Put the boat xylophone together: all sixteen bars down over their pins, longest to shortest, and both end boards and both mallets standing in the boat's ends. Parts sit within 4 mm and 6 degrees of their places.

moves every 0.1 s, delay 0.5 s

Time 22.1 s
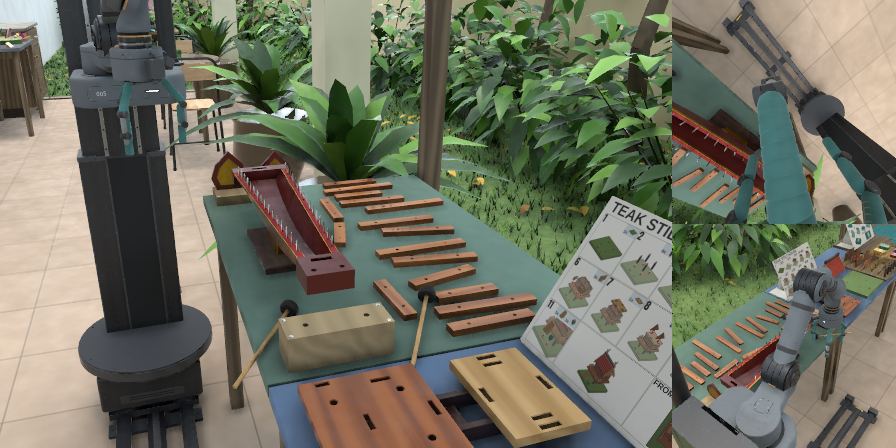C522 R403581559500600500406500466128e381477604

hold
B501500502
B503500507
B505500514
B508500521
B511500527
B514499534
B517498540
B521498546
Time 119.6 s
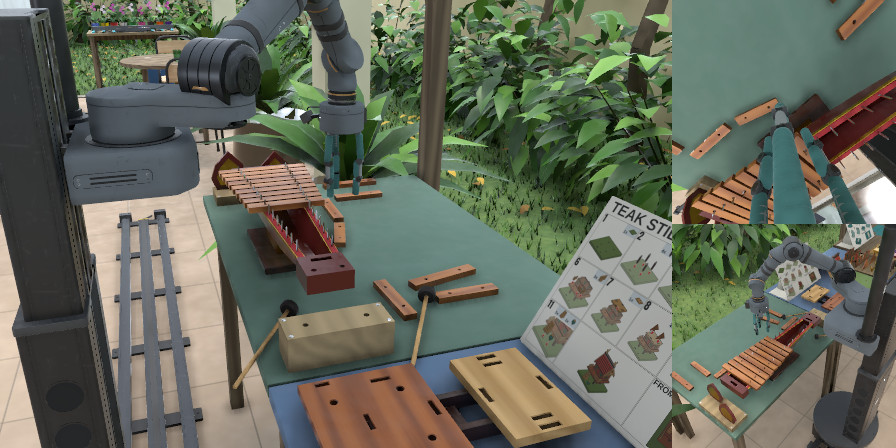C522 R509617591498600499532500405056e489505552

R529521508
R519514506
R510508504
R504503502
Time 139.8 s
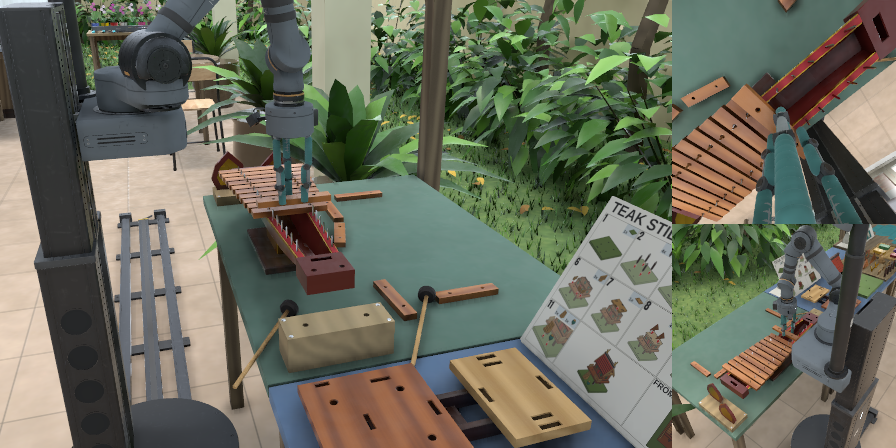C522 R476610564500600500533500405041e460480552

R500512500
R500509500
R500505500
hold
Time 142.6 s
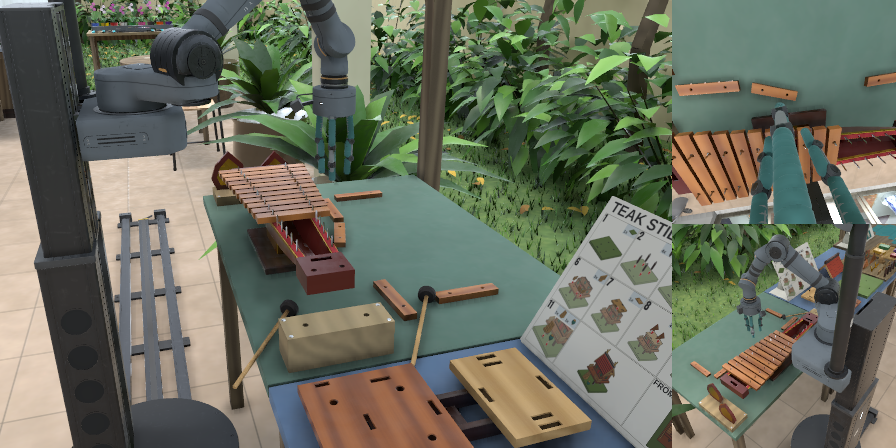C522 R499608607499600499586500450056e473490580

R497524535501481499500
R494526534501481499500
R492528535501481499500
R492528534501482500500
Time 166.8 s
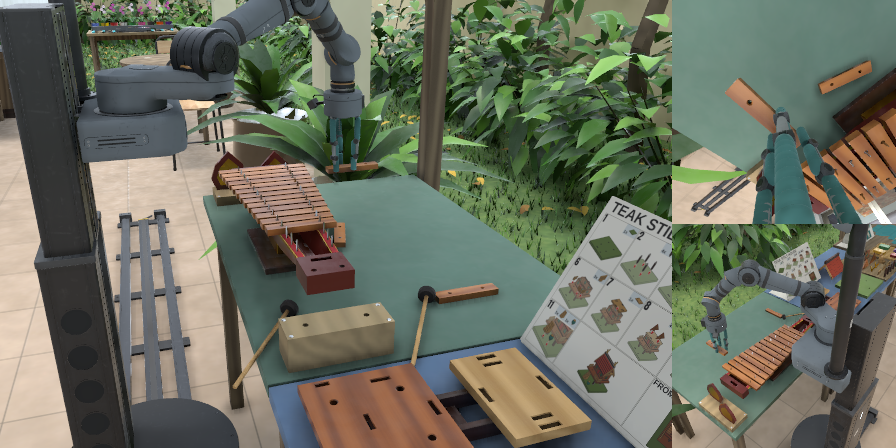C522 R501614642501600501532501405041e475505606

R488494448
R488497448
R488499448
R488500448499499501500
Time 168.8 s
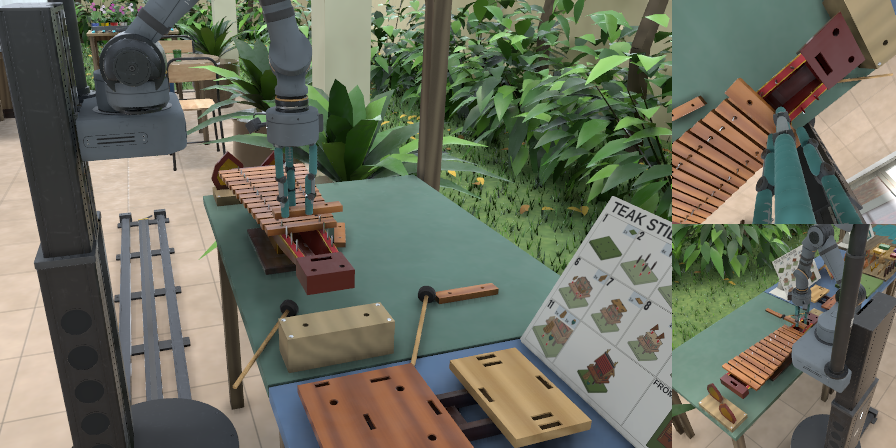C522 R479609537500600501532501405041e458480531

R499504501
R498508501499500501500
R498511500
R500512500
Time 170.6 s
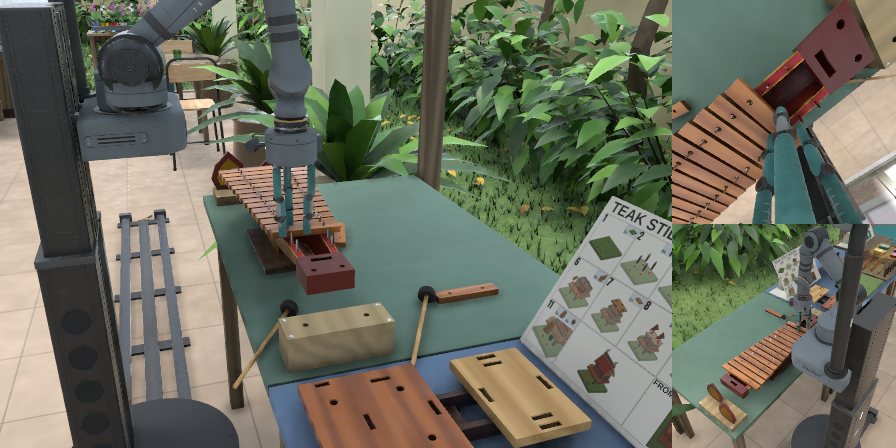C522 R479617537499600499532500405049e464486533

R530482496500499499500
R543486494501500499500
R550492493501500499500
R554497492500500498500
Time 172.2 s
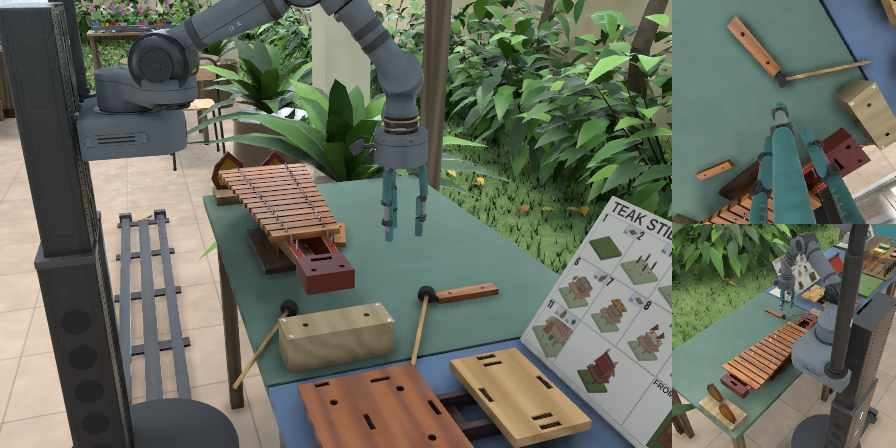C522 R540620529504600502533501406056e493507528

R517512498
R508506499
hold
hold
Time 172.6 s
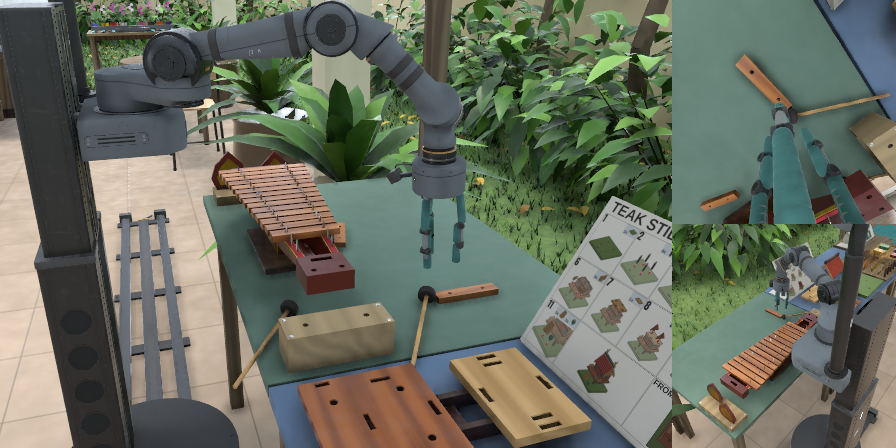C522 R556631527506600503532501405056e502528529

R500500500500500499500
R501500500
hold
hold
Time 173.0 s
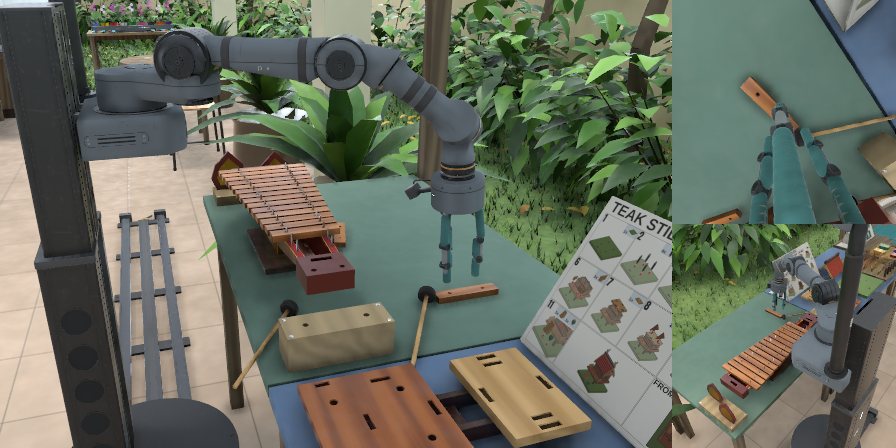C522 R562636527508600503532501405056e504535530

R500506500
R500514500
R500522500
R501526499
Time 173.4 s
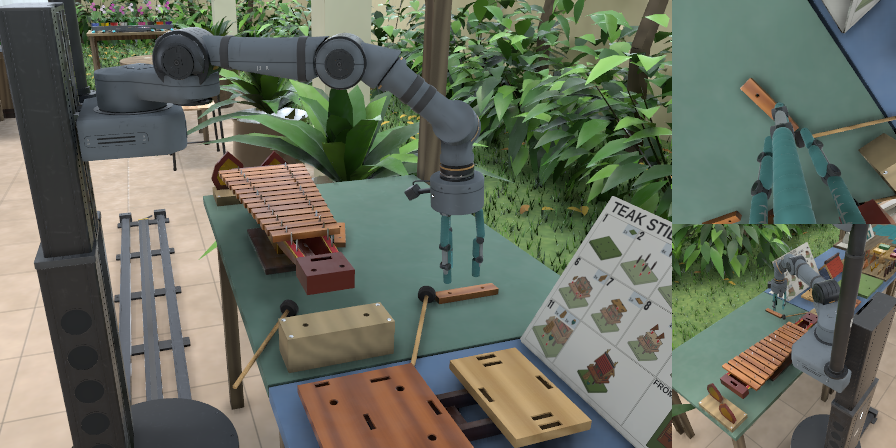C522 R562636527508600503532500405056e504535530

R501523499499500500500
R500516500
R500507500
hold
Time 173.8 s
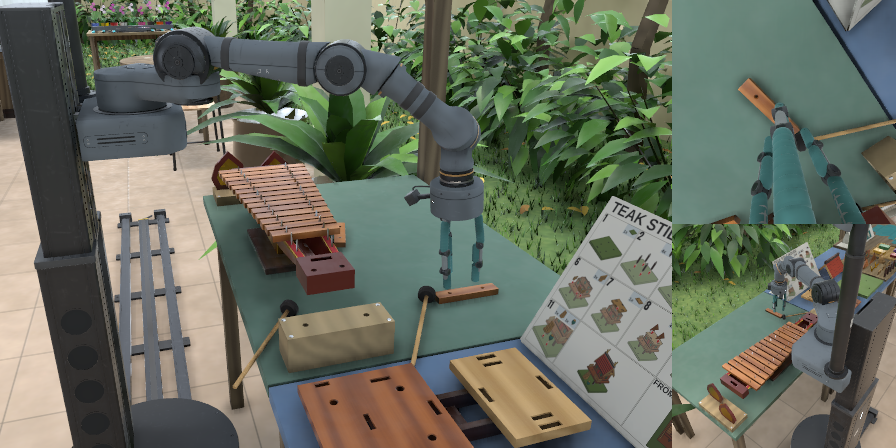C522 R562641527508600503532500405056e504540531

hold
R500500500500500500474
hold
R501500500
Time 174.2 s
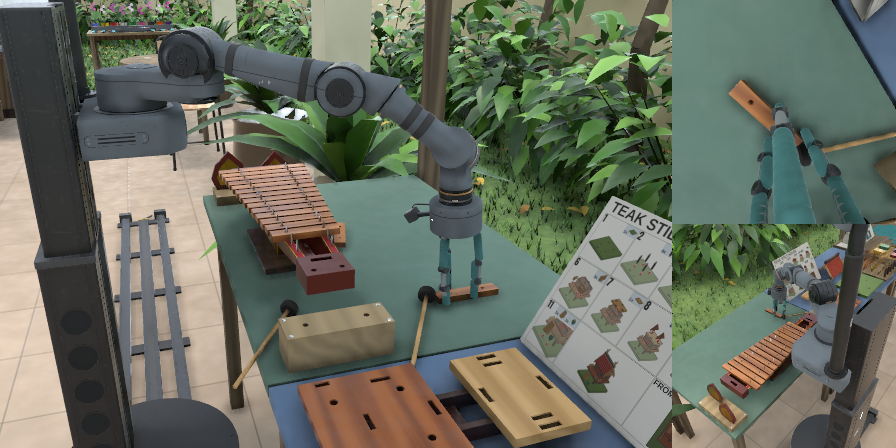C522 R562648527508600503532500405056e504548532

R501500500
hold
hold
hold
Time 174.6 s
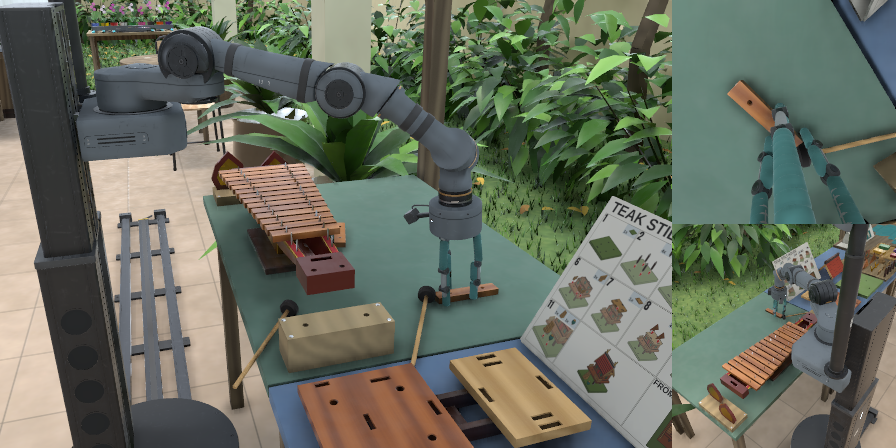C522 R562648526508600502532500405047e504548532

hold
hold
hold
R500494500
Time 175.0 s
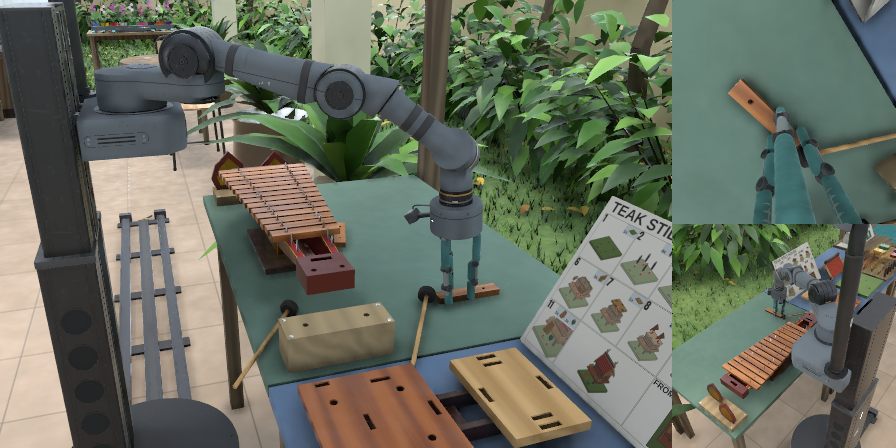C522 R562648527508600502532500405041e504548532

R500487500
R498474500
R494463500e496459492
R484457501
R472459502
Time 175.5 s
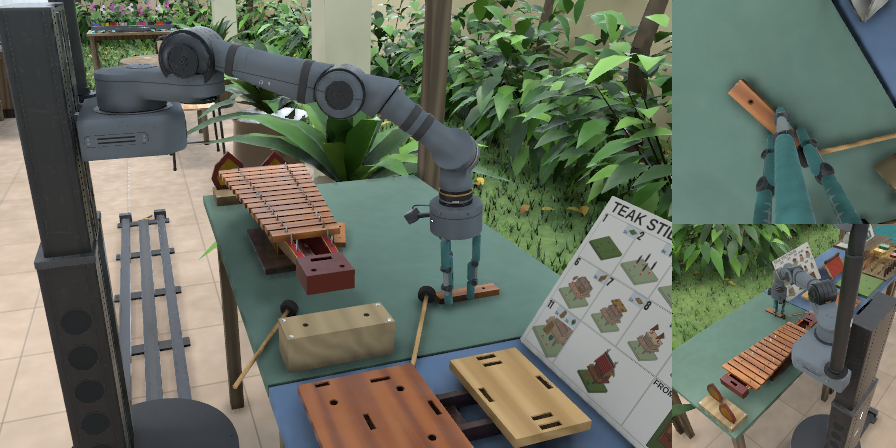C522 R562648527508600503532500405040e504547532

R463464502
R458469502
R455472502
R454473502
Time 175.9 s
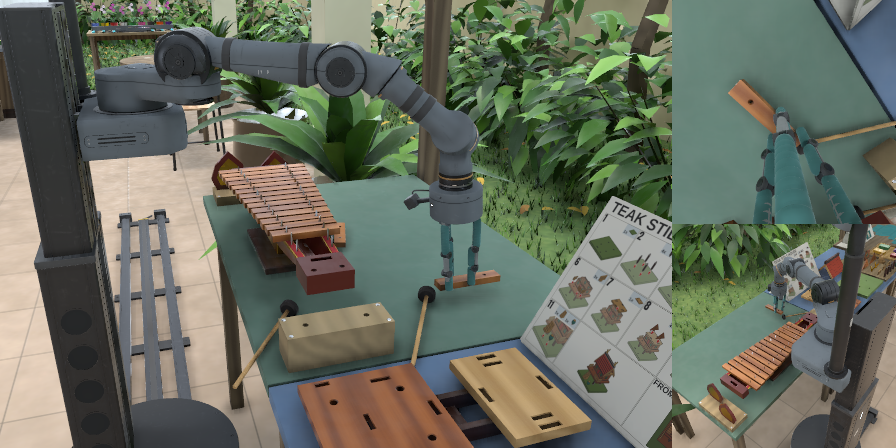C522 R561636526509600502532499405041e502530529

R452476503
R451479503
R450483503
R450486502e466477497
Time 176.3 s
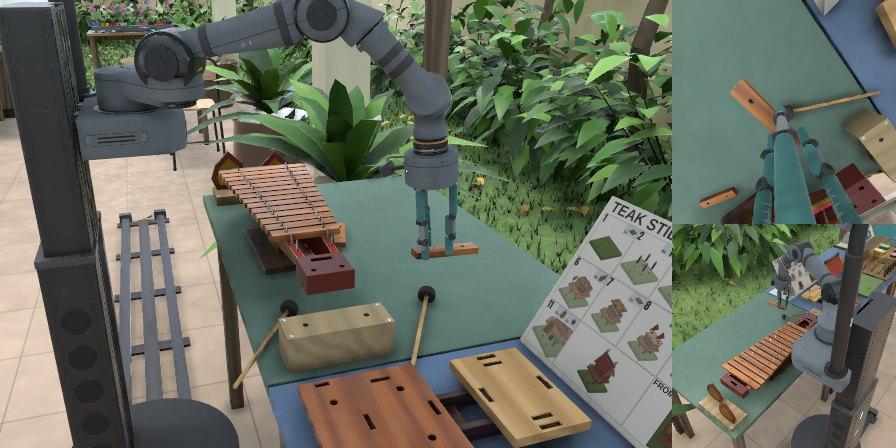C522 R542619527509600502532499405042e491507526

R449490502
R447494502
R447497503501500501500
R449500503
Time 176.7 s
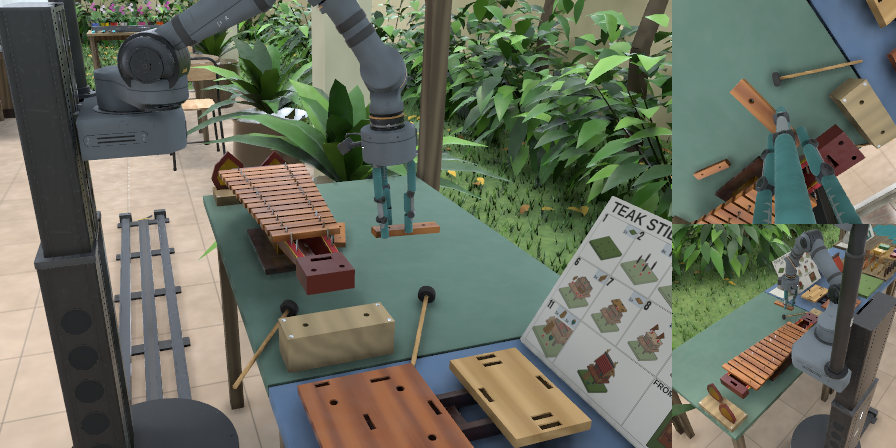C522 R524610527509600502532499405041e476491525

R453501502
R459503502
R474508502
R489511501
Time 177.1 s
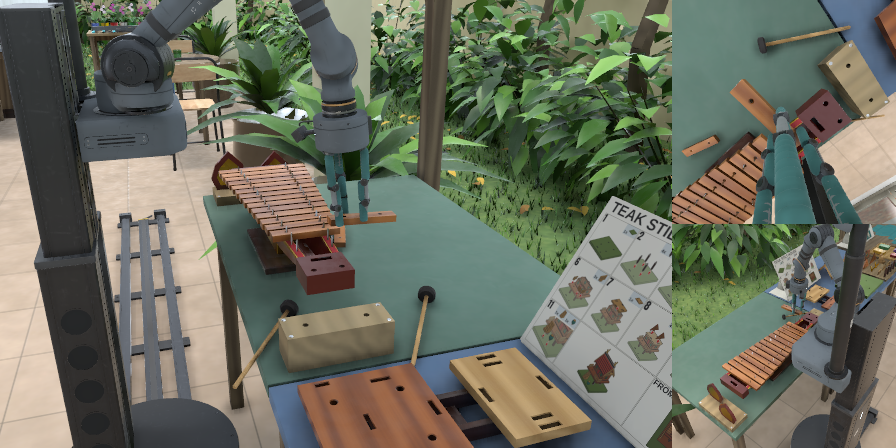C522 R501607528509600502532499405040e462482524

R497508500
hold
hold
hold
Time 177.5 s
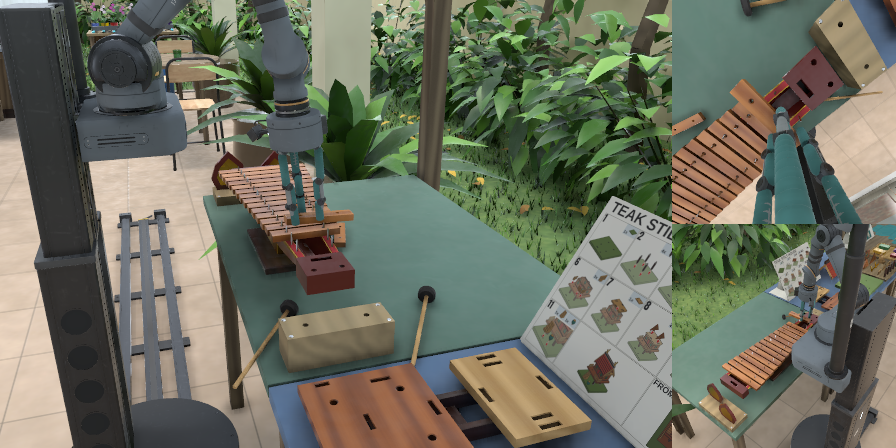C522 R482607528509600502532499405040e454479524

hold
R501501500501500499500
R501503500501499498500
R500505500501499497500
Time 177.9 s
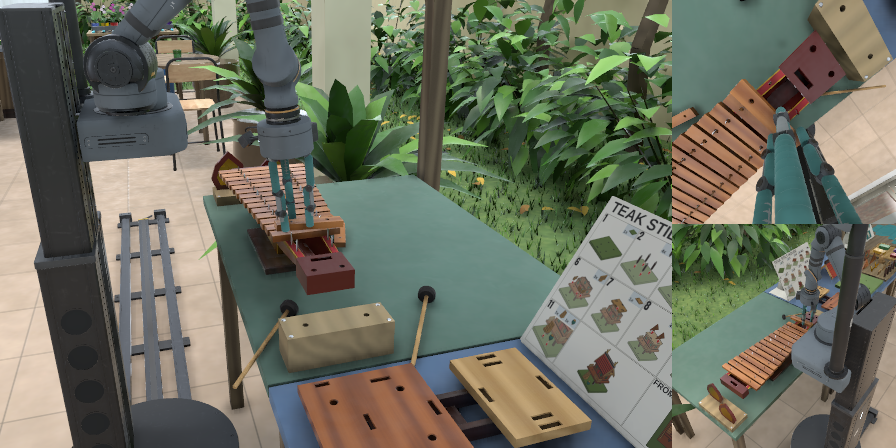C522 R481610528508600503532500405040e455481524

R500507500501500496500
R501509500
R500510500
R501509500
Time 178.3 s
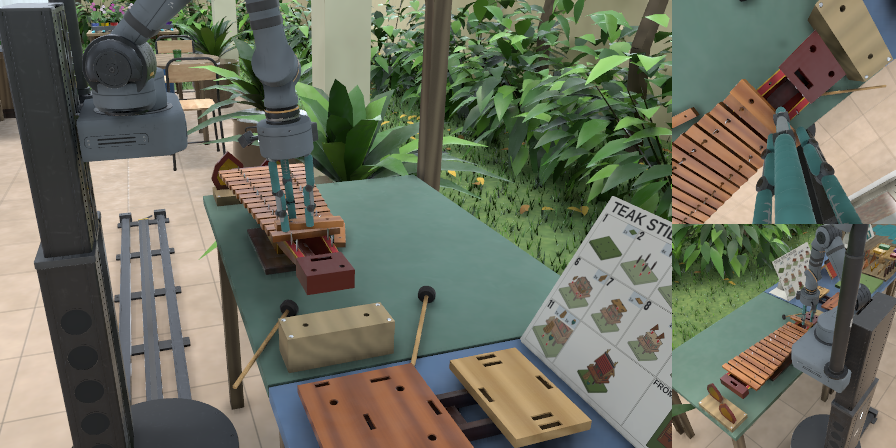C522 R481611528509600503532500405040e454482523

R501508500
R500504500
hold
hold
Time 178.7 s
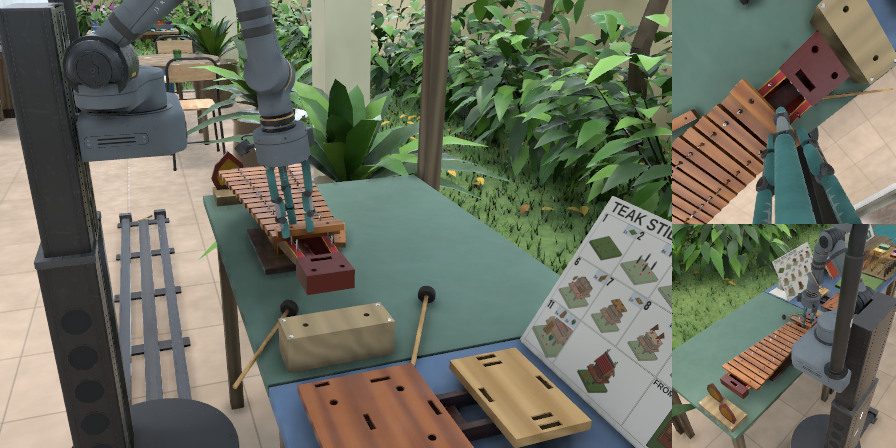C522 R481614528513599504532500405040e451486523

hold
R500500500500500500510
R500500500500500500508
hold
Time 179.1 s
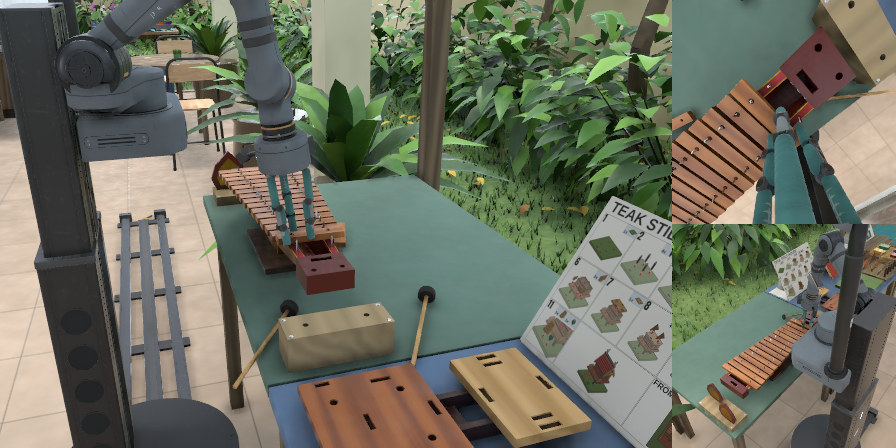C522 R481617528513599504532500405040e451488523

hold
R500499500
R500493501
R501487503500499500507
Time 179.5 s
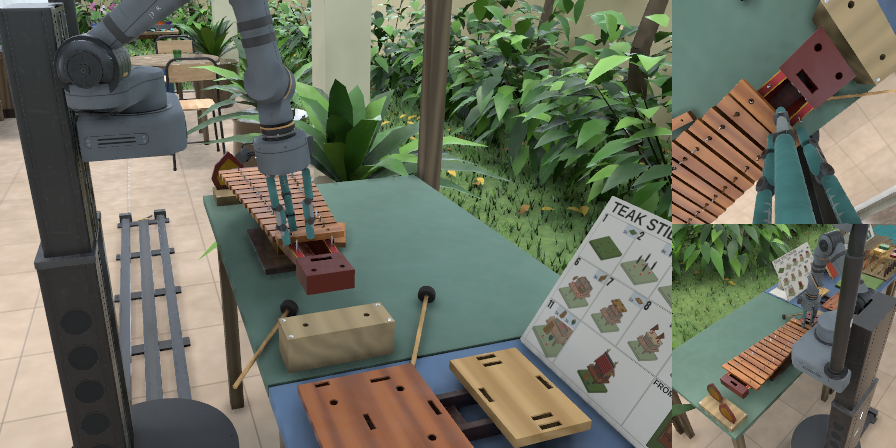C522 R481617528513599504532500405048e451488523

R504484515500495501500
R509483529499491501500
R513487542497487501500
R516491549497485501500e540484547
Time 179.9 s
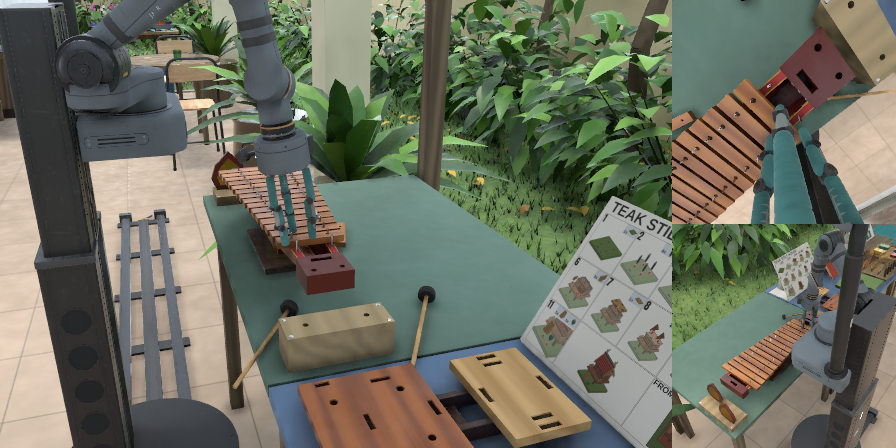C522 R481615528513599504532500405049e451487523

R516494552498484501500e538487551
R514494551498484501500
R511495545498485501500
R511495540498487501500e514496538
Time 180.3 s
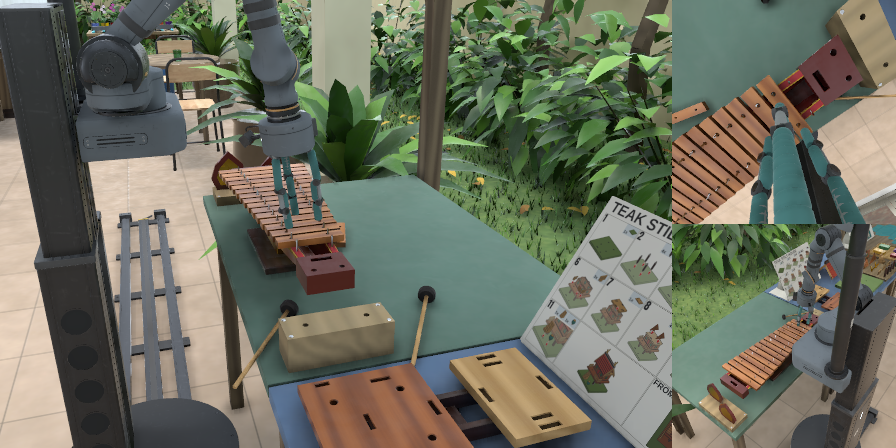C522 R484608539512599504544499410056e456480531

R512495540498488501500e502500531
R514494544498486501500e496503525
R515493548498484501500e498505526
R515493551499484501500
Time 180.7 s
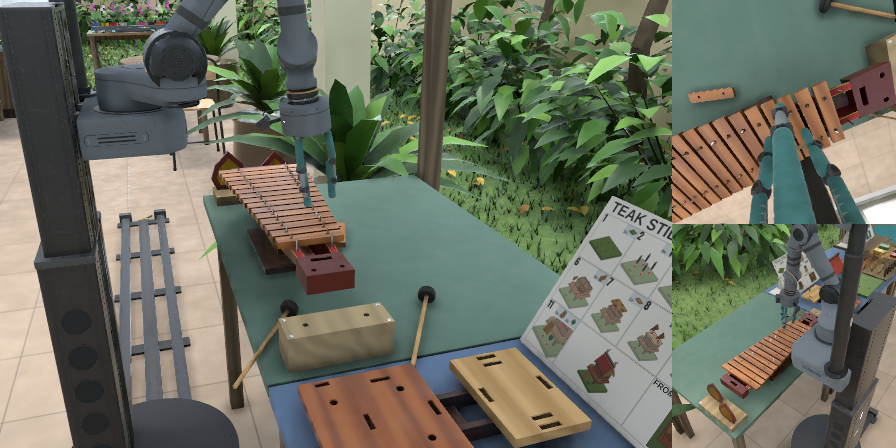C522 R490606560509599504563497423056e469475552

R516496552499483501500
R515503548499482501500
R512511542499482501500
R510521534499482501500
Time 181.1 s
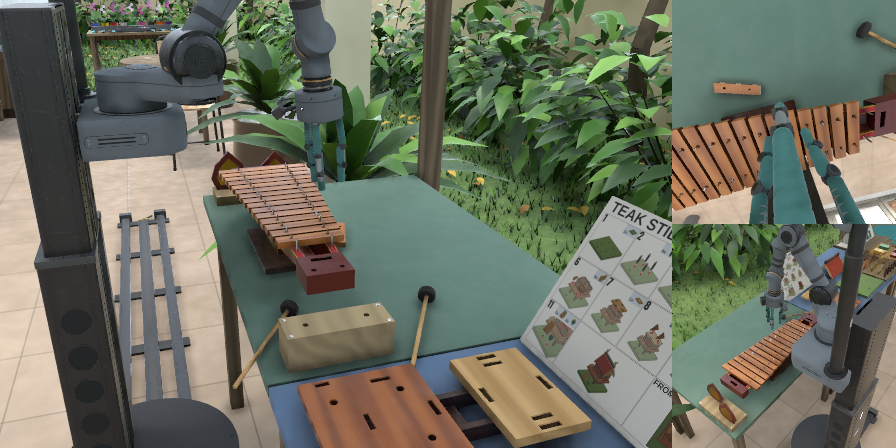C522 R495603579507600502578496438056e469476564

R508531526500481501500
R505542516500481501500
R503548508500482501500
R501548503500485501500
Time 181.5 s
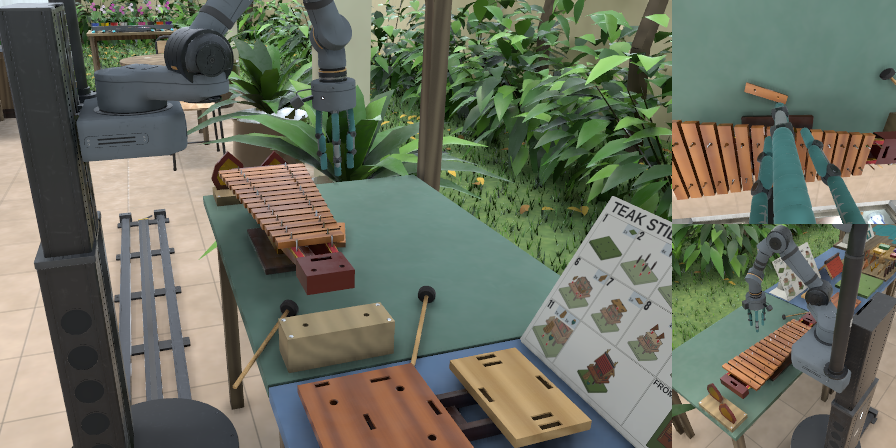C522 R501605602504600501593497464056e473481578

R500543500500487501500
R500531499500491500500
R500518499501494500500
R500507500
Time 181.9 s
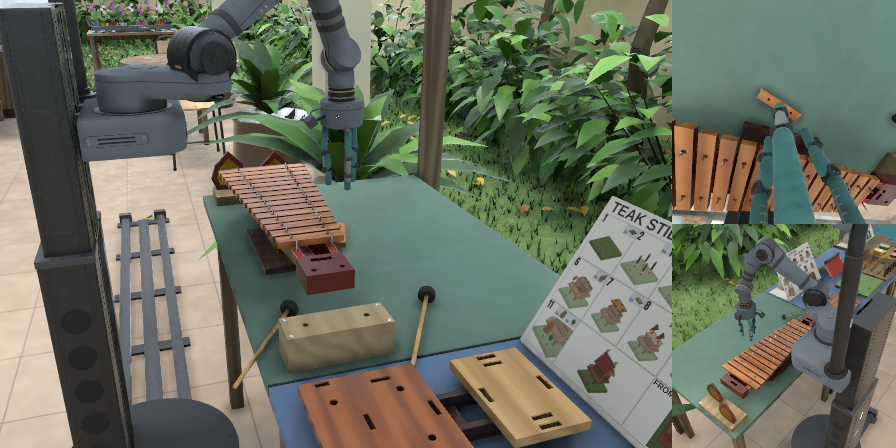C522 R503624609500600500600500490056e482495590

hold
hold
R499501499
R500506499
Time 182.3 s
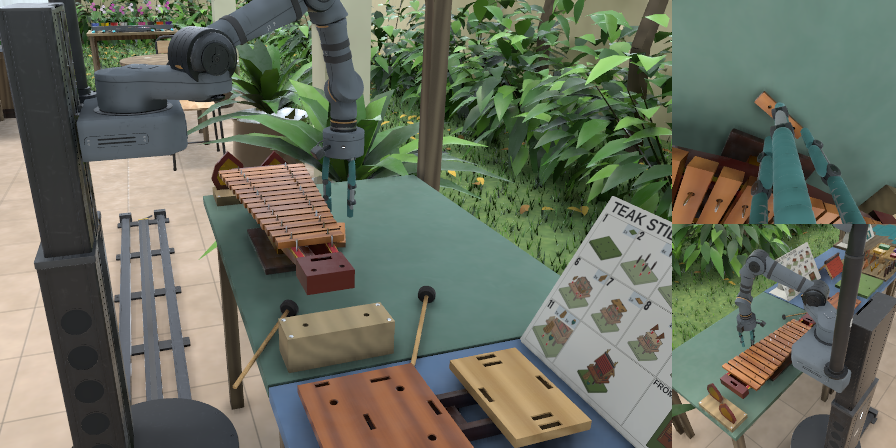C522 R503635609499600500600501502056e487507593

R500513499499501499500
R501521500
R501526500
R501523499
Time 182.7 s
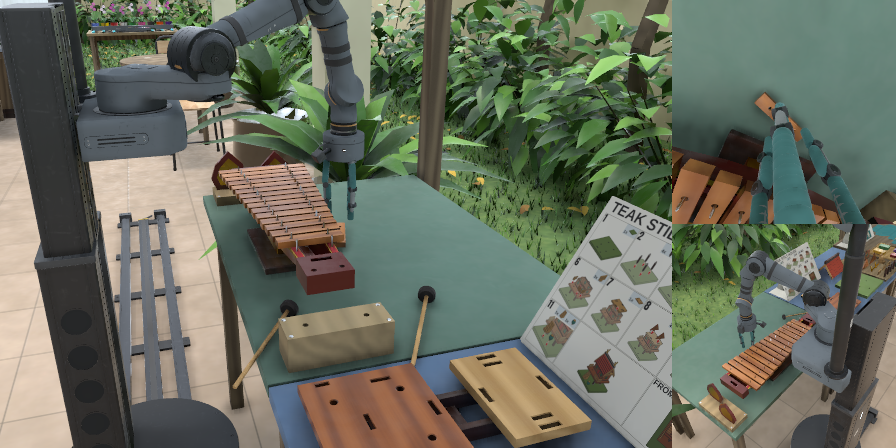C522 R503636609500600501600500503056e487507593

R500515499
R500507500500500500500
hold
hold
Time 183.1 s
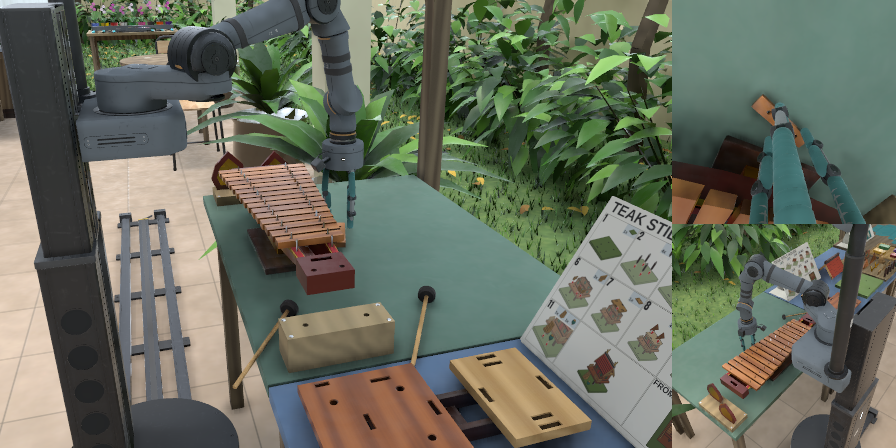C522 R503645608500600499600500502056e489514596

R500500500500500500474
hold
hold
hold
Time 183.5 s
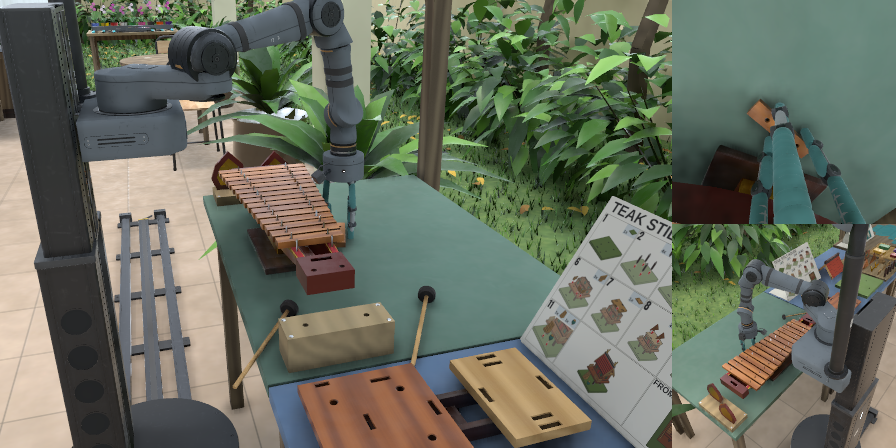C522 R503648608500600500600500502056e490518596

hold
hold
hold
hold
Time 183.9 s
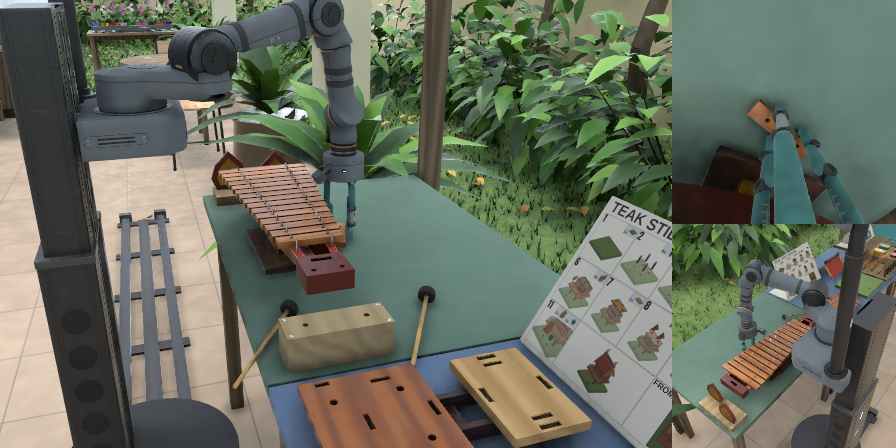C522 R503648608500600500600500502042e490518596

hold
hold
R500493500
R500485499
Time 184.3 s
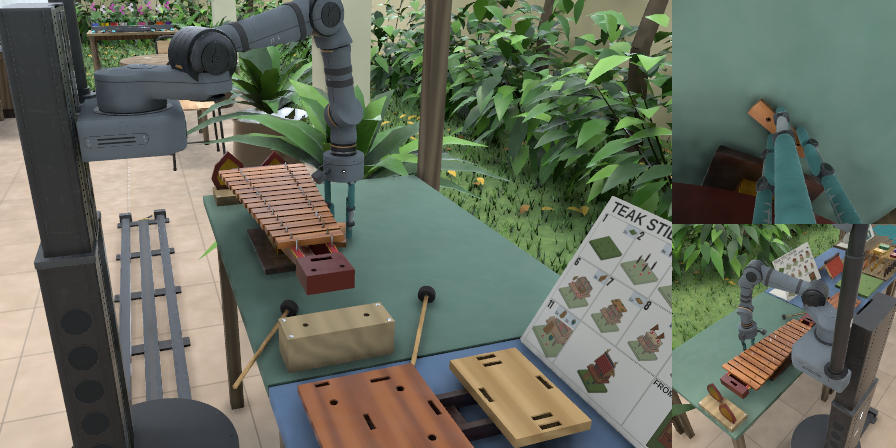C522 R503648608500600500600500502041e490518596

R501472497500501500500
R502461494500503500500
R505456485500508500500
R509457474500512500500
R513462465500516501500
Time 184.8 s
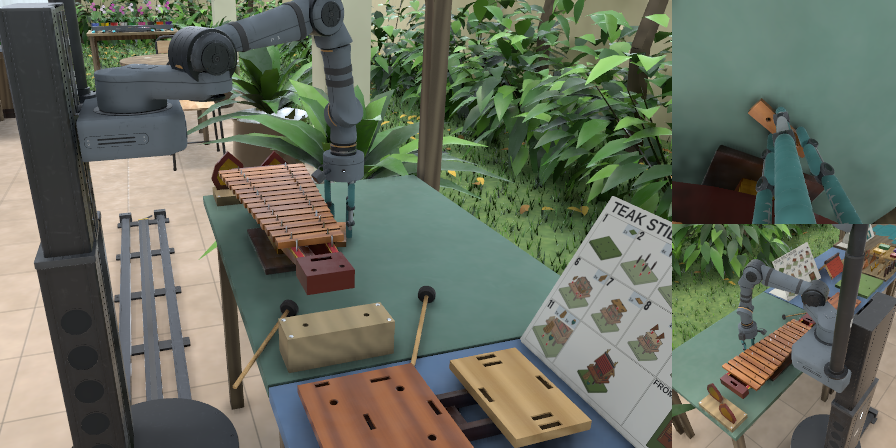C522 R503645608500600500600500502040e489515596

R515467460499519501500
R514470459499519501500
R511473458500519500500
R505477457500519500500
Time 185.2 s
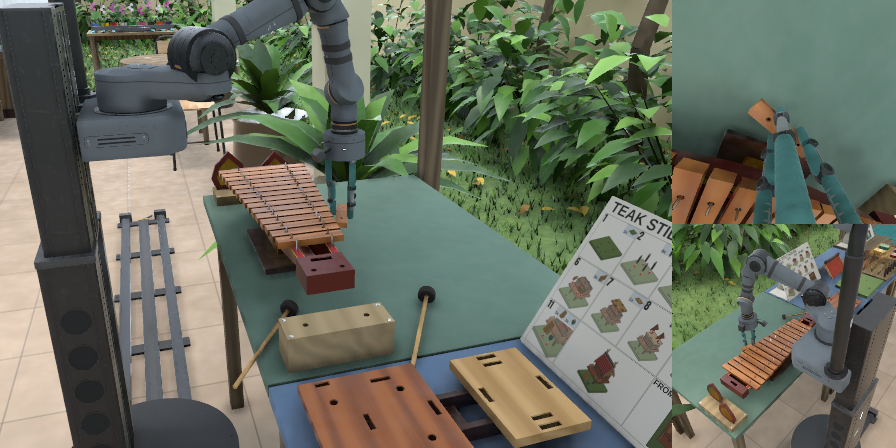C522 R506627602501600500600499491040e486500587

R500481457500519500500
R496485456499519500500
R491489455499519500500
R485493454500519500500
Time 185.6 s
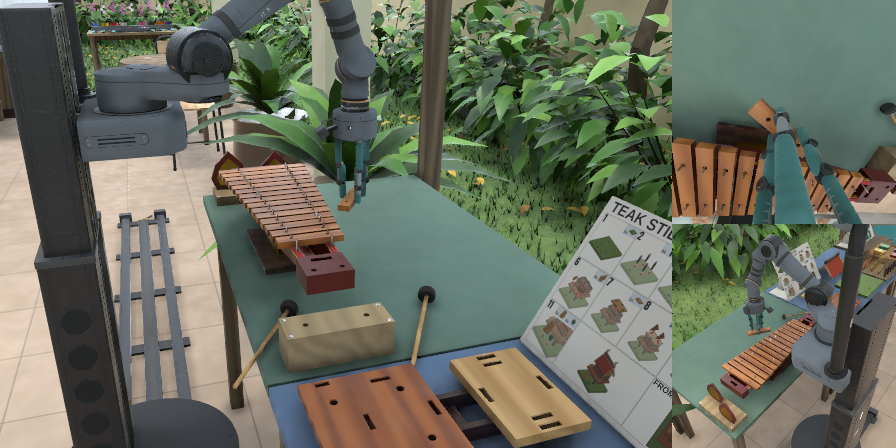C522 R512614585500600500593500464040e485489571

R481496454500519500500
R479498453500519501500
R477500453500519501500
R477501453500518501500
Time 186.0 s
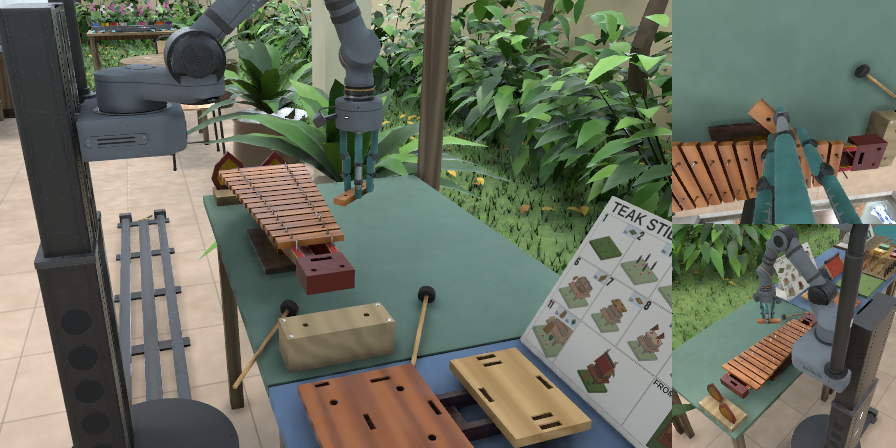C522 R511608568501600500581499442040e481483556

R477500453499518500500
R478501456499517500500
R480503462500515500500
R488507475500510501500
